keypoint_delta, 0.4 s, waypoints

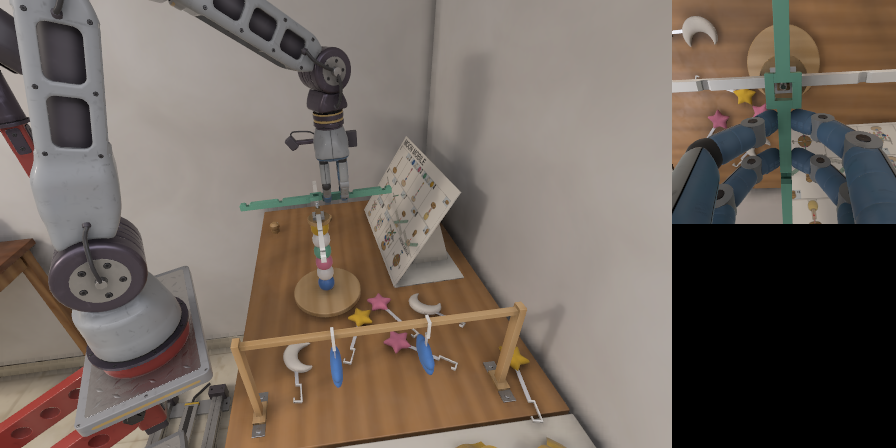R -27 338 665, 1 100 0, -8 0 100, 5, tips 18 -9 146, 18 11 146, -18 11 146, -18 -9 146. Base. Camera 1382, -4 53 85, 100 8 0

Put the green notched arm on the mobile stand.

R502510502497500503497501494t500511495i500483492m500485493r500516493 B500500500
